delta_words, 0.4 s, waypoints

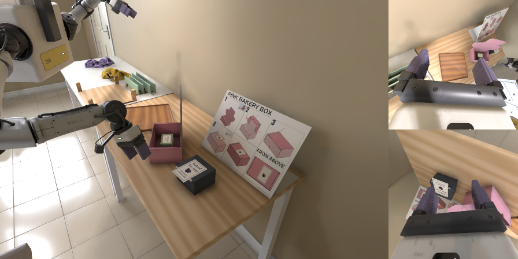R -195 495 621, 40 91 -14, -75 41 52, 71. L -348 116 1379, 80 58 -16, -6 -18 -98, 94. Base. Camera 1449, 0 53 85, 100 0 0

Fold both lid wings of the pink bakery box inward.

R down 1 away 1 tipaway 0 L away 1 tipaway 0 B533454400
